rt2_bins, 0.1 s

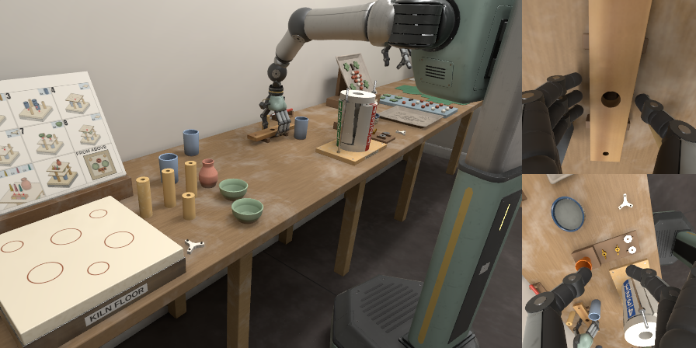R 505 -280 302, 1 1 -100, -100 0 -1, 42, tips 0 -31 145, 23 102 130, 0 29 146, -23 98 134. L 666 199 34, -1 1 -100, 97 25 -1, 66, tips 0 43 145, 23 -41 147, 0 -41 147, -23 -40 147. Base. Camera -524 1062 536, 74 -51 -44, -54 -84 5

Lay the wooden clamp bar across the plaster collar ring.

0 128 128 128 128 128 128 170 128 128 128 128 128 128 128 128 128 128 128 128 128 128 128 128 128 128 123 128 128 128 128 128 128 128 129 128 128 129 128 128 128 128
